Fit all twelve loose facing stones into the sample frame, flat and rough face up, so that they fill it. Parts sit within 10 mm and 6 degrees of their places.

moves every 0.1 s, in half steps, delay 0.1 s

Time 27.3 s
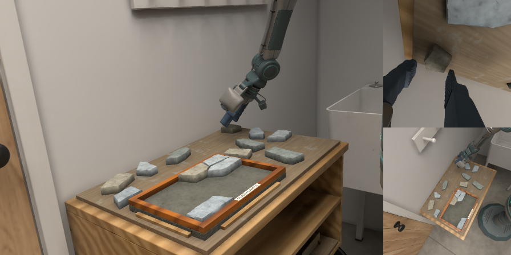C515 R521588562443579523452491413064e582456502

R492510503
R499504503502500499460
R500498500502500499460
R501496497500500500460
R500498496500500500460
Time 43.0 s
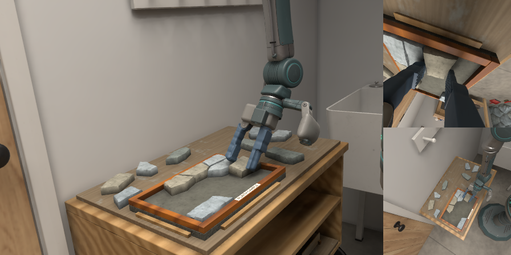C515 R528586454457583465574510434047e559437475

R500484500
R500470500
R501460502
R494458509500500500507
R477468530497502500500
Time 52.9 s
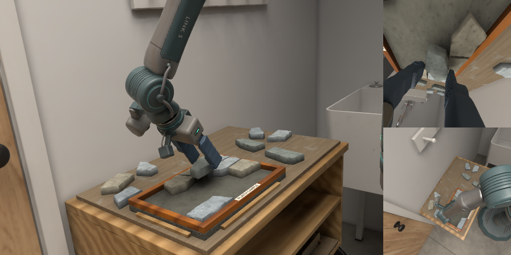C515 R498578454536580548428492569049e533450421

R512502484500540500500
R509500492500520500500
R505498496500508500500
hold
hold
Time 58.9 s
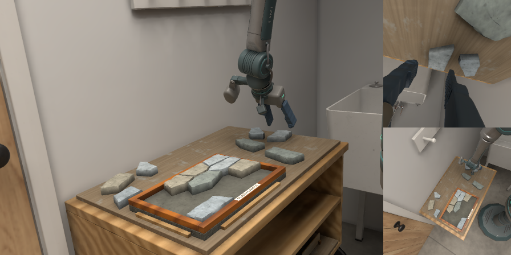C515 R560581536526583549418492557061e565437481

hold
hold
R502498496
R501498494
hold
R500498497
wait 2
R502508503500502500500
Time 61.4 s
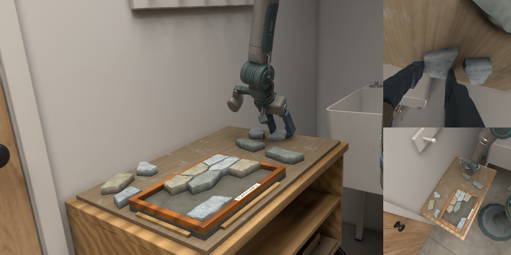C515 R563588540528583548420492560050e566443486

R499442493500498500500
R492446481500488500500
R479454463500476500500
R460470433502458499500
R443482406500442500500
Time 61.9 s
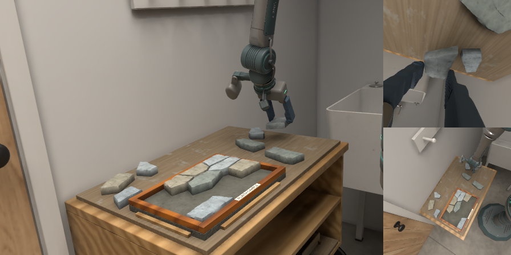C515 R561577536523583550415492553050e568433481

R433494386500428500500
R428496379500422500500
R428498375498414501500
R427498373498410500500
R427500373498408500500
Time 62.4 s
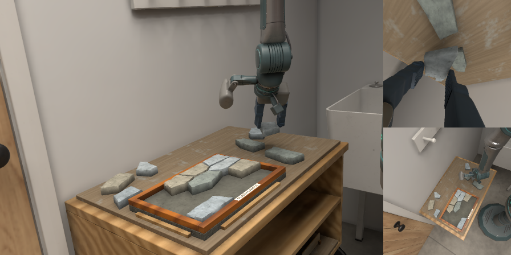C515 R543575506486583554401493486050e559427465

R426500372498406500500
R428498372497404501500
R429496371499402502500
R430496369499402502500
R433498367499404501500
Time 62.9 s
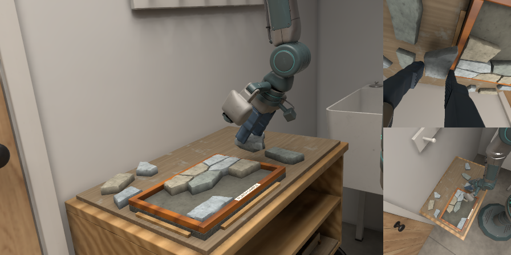C515 R525575474451583526444493418050e554426457

R432498368498404501500
R435500369500404500500
R437502369500406500500
R439504370500408500500
R439506372500414500500
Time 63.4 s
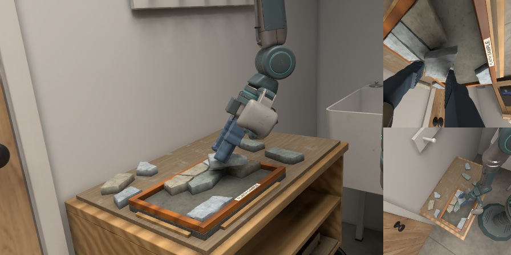C515 R508576440448583481522492403050e549428448

R442506378500420500500
R452506393499432502500
R459504416499446502500
R474504448499466502500
R486500474499482501500
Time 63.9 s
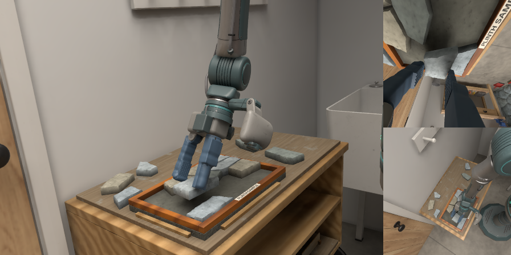C515 R496578413468583455573491432050e542433436

R497498492
R500496497501498501500
hold
hold
hold
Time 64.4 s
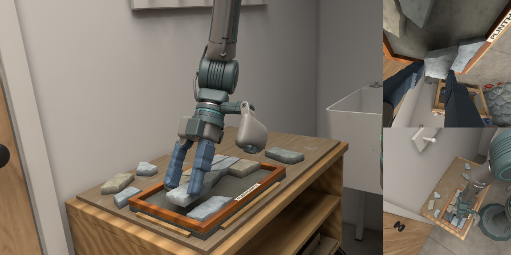C515 R494578411470583453577492436050e542434435

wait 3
R503498503
hold
R504496502
hold
hold
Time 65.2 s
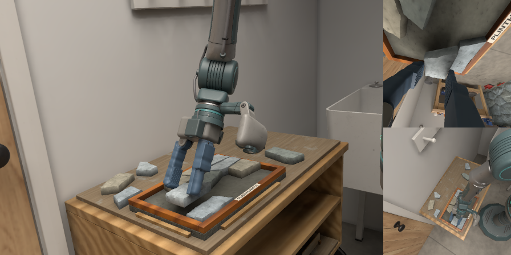C515 R494579411470583453576492436050e542434435

hold
R506500503
R507504504500498500500
R507506504
R504506502
R504508502499500499500
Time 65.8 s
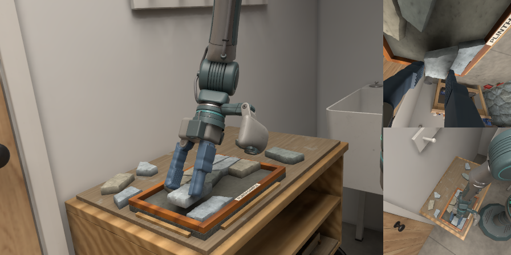C515 R495580412471583453577492437050e541435436

R503512500496500496500
R501512501492500491500
R500510500488500487500
R501504499487500487500
R501500496491500489500
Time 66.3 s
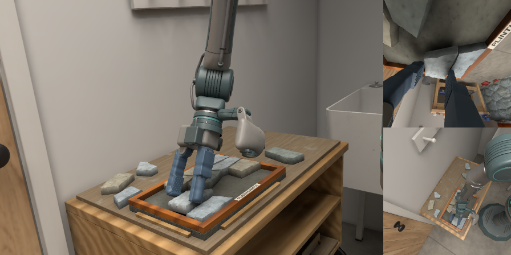C515 R495583412477582448576482438050e539441439

hold
R503498497499500499500
hold
hold
hold
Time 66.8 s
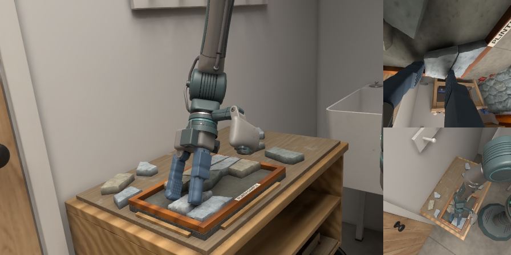C515 R494584411480581445575477438050e539441439

R503498500500500500510
R503496500500500500507
R503488500
R503476500
R500468506500502500500
R497466513500506500511
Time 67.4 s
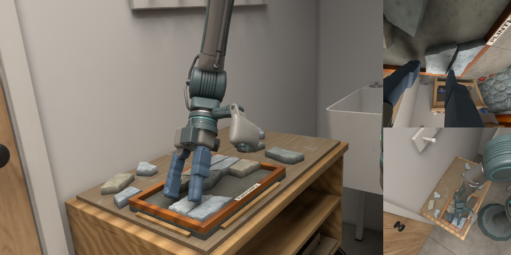C515 R495581411480581445575477438057e540438439

R483474535500518503500
R467482558500532506500
R452492587502546507500
R442496605504556508500
R436498618505562507500
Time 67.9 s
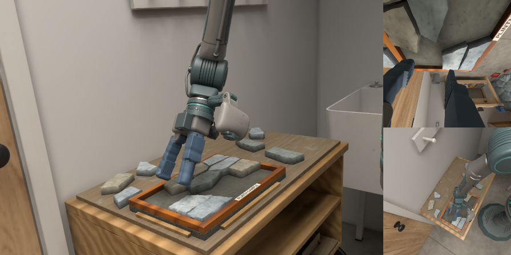C515 R486577425464581453558480421068e543436446

R433502621506562507500
R432504623508562507500
R436508624509562506500
R437510623509562505500
R439512620508558504500
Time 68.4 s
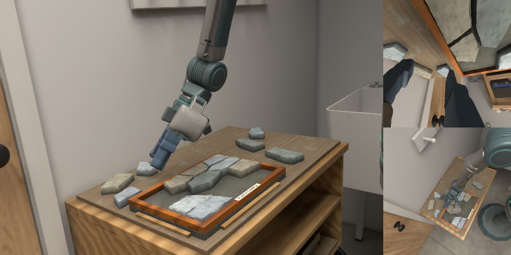C515 R469579455443580483510486401068e543441452

R446510605508548504500
R458508587507538503500
R475504555505524503500
R489502528502512501500
R495500510503504501500
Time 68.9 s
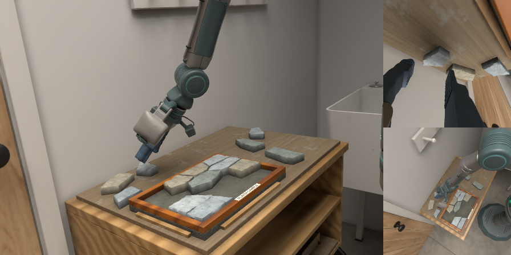C515 R458582477439579506477490403068e541448454

R499498504
hold
hold
R502498499
hold
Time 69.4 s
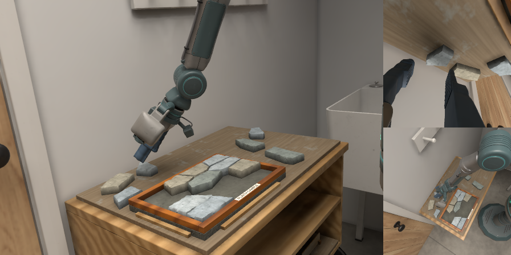C515 R458582478439579508476491403068e541448454

R496506499
R490516501
R482526502
R478528503
R482526502
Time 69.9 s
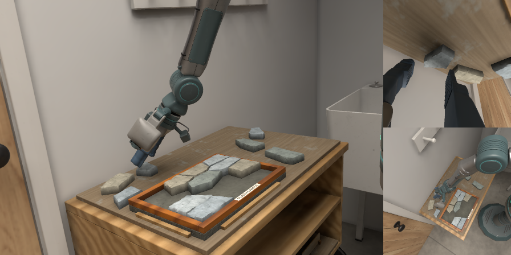C515 R454586478439579508476491403068e540452454

R487518504
R495508504
R499502504502502499460
R503500503500502500460
R503498501501500502460
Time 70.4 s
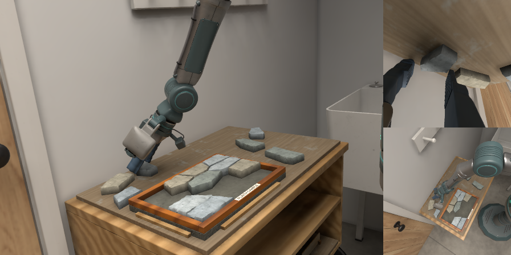C515 R451590479440579508475492403060e538458454

R504496501501500502460
R504494499500500500490
R504482499500500500490
R502464499500500500490
R504450499
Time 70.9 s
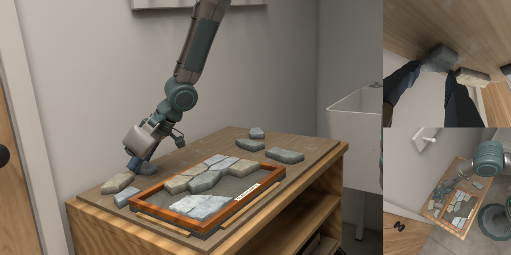C515 R451587479439579508476491403056e539456454

R509444495500498500500
R521446480500488500500
R534452464500476500500
R558468437500456500500
R582484412500440500500
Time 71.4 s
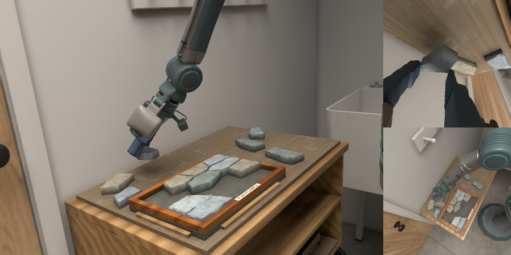C515 R457576472439579499491492401056e543443453

R601496394500426500500
R608502386498418498500
R612506385498414498500
R613508384499414498500
R612508386499414497500
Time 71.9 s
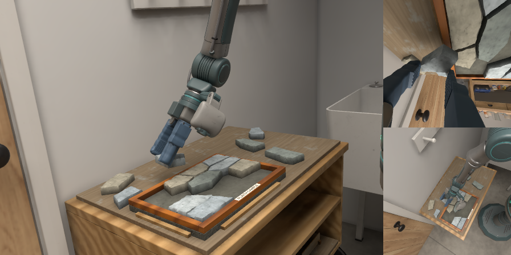C515 R483576445453579461556492418056e547437455

R611510389498416499500
R600510403498426499500
R583508421499440499500
R554504451500460500500
R530502476500478500500
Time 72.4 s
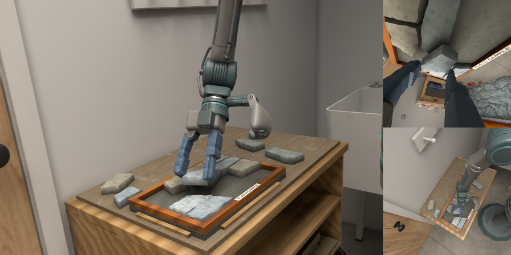C515 R504579424482579441592492461056e545437450

R513500491
R507498497500496500500
R504498498
hold
hold
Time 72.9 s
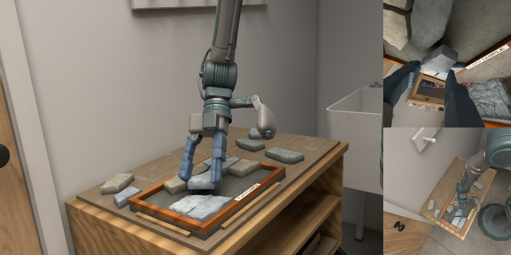C515 R505579422485579441593491465056e544438450

hold
R504504500500502500500
R506510499
R506514499499502498500
R503514501498500496500
R501514502497500493500
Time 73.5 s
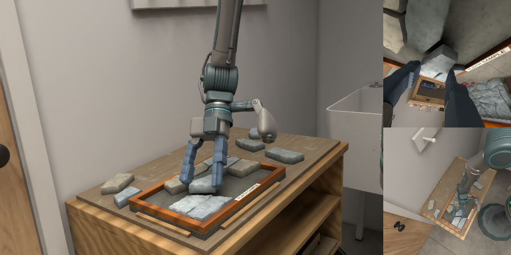C515 R506582422486579440593490464056e543441450

R500512500496500491500
R497508499498500492500
R496502497499500494500
R496498497498500496500
hold
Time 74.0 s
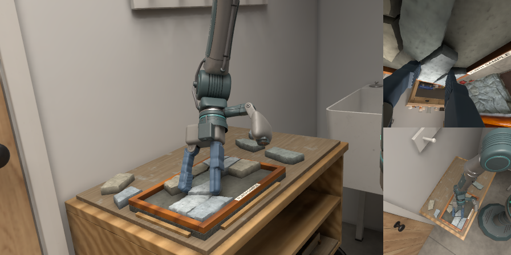C515 R505584422491578438592483465056e541444450

R502498499
hold
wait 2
R503498501500500500510
R503496501500500500507
R503484501
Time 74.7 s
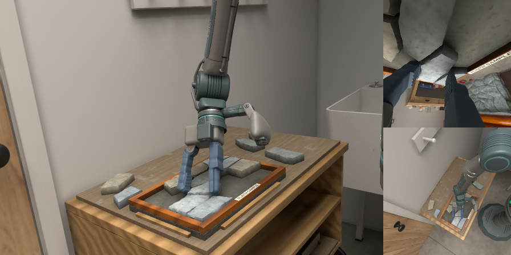C515 R504585422491578438592482465056e541445450

R503472501
R499464503
R491462508501500502500
R468470525502502503500
R443480546501504506500
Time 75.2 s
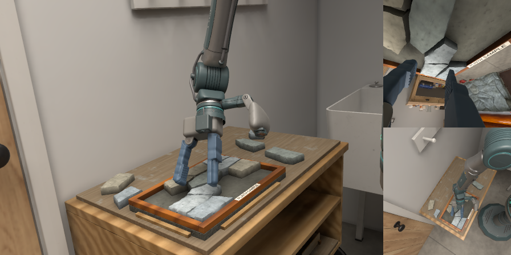C515 R503579423491578438592483464063e543440450

R417494569502506508500
R398500584503508510500
R387504590503508510500
R385508590503508510500
R385510591505508509500
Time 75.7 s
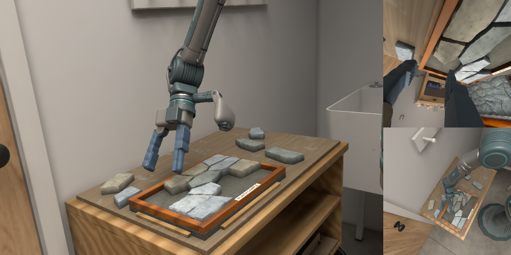C515 R479578442482578441591490459063e541452457

R389512589505508509500
R401510577504506507500
R421510564501506506500
R449506540501504506500
R477504520
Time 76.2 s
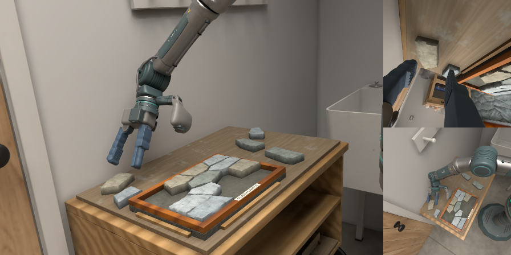C515 R454581461476579443589495455063e539477463

R492500507
hold
hold
hold
R502496499
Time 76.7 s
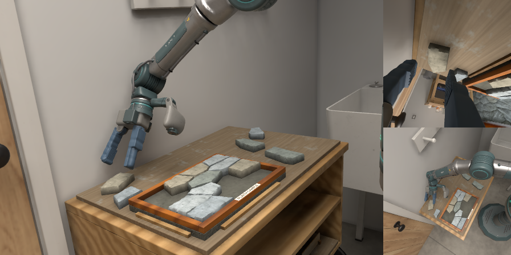C515 R451582463475579444589496455063e539479463

hold
hold
R501506493
R497516486
R493526479
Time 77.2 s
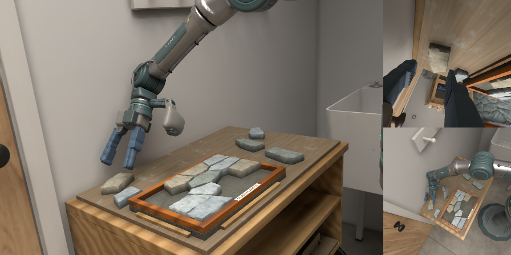C515 R451583462475579444589496455063e539481462

R492528477
R493526479
R496518484
R497508490
R498502496500502500460
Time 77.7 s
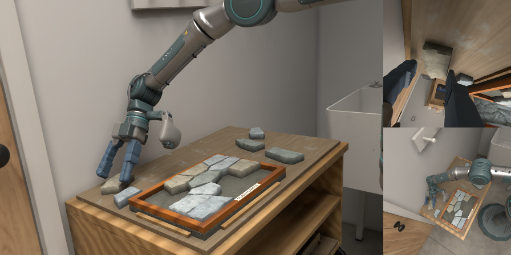C515 R448590457475579444589496455063e538488459

R500500500500502500460
R502498499501500502460
hold
R504498498500500500490
R504500500499500498490
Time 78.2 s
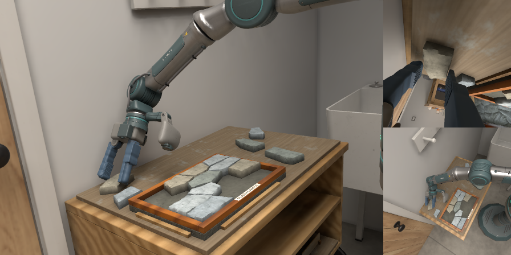C515 R447590457474579444589497454052e538488459

R504496500499500498490
R504484500
R505468497
R506450499
R508440498
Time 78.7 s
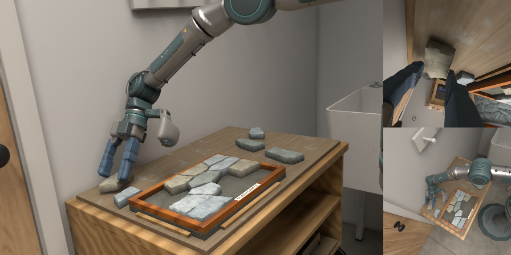C515 R448585457475579444589496454050e538483459

R521442493501502502500
R540450482
R569466468500504500500
R593480457499508498500
R612492450499510498500
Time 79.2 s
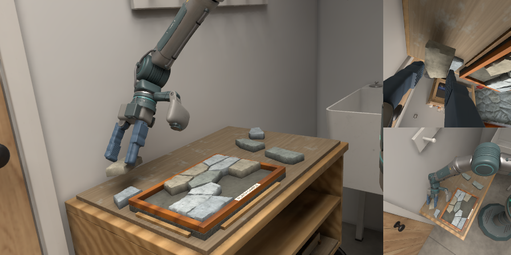C515 R460576451472579445587497450050e540458458

R620494447500512500500
R621498445499514498500
R621502444499516498500
R620504445499516498500
R622506445499516498500
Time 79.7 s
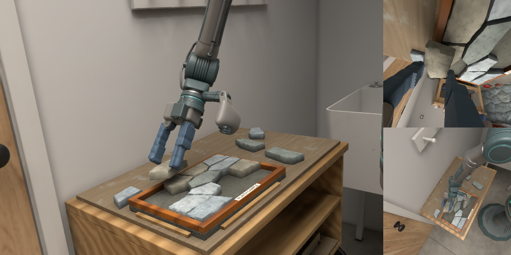C515 R489576438464579450579497439050e547437455

R621506446499516498500
R617508446497516500500
R602508455500516500500
R582506464500512500500
R553504476500508500500
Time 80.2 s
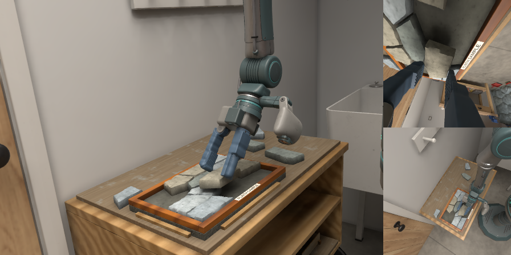C515 R516578426458579456570497428050e548432453

R528502488
R511500497
R507498498
hold
hold
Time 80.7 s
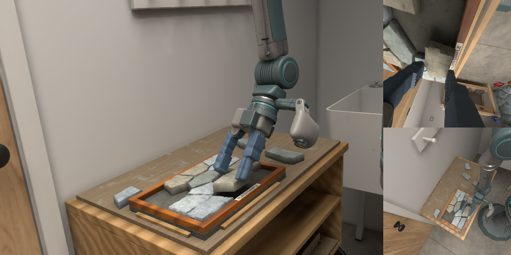C515 R520579424457579456569496427050e548433453

hold
R503500503500496500500
R504504504500494500500
R506504503501494501500
R504502501
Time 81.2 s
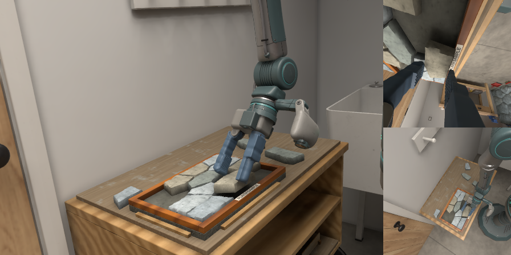C515 R520580425459579454571496429050e548434454

R503504500
R503508500
R501506501
R499502501500500500500
R499502501499500499500
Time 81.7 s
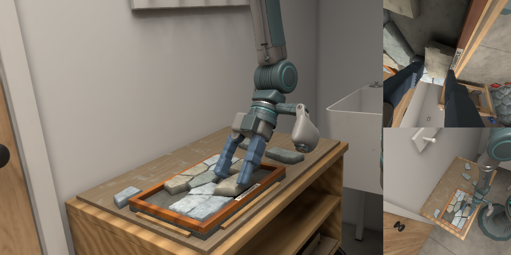C515 R520582425459579455571497430050e547436454

R501506501497500497500
R501508501496500496500
R503508500496500496500
R501506496496500496500
R501502493496500496500
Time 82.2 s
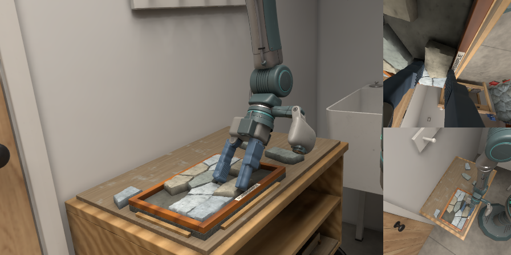C515 R519584425461579452571492430050e546439455

R499500492
hold
R501502496
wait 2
R501502498498500499510
R501498498500500500507
